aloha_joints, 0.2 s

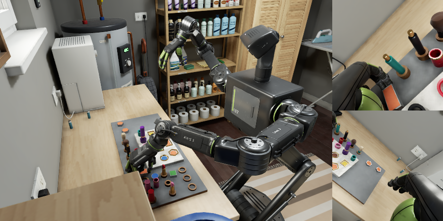R joints 52 108 4 120 114 -97 29, 289 -381 294, 0 -1 -100, 100 0 0, 96, tips 15 -12 123, 21 106 124, 4 106 125, -13 107 122, -28 104 102. L joints 95 19 -95 82 64 -63 55, 625 14 30, 0 0 -100, -97 26 0, 44, tips 15 -17 124, 24 -76 125, 6 -75 125, -10 -40 63, -21 -39 57. Torso joints 342. Camera 786 659 674, -34 -80 -49, -91 41 -3
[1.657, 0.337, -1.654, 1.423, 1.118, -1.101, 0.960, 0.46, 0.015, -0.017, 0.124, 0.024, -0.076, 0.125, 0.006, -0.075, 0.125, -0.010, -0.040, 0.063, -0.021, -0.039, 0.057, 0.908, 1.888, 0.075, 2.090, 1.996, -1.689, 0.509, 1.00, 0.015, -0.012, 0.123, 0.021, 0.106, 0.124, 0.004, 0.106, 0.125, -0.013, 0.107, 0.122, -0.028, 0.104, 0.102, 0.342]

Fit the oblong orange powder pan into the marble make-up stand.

[1.688, 0.353, -1.613, 1.414, 1.191, -1.105, 0.835, 0.30, 0.016, -0.035, 0.121, 0.023, -0.067, 0.124, 0.006, -0.065, 0.123, -0.010, -0.040, 0.061, -0.020, -0.039, 0.055, 0.911, 1.887, 0.073, 2.090, 1.996, -1.691, 0.510, 1.00, 0.015, -0.012, 0.123, 0.021, 0.106, 0.124, 0.004, 0.106, 0.125, -0.013, 0.107, 0.122, -0.028, 0.104, 0.102, 0.342]
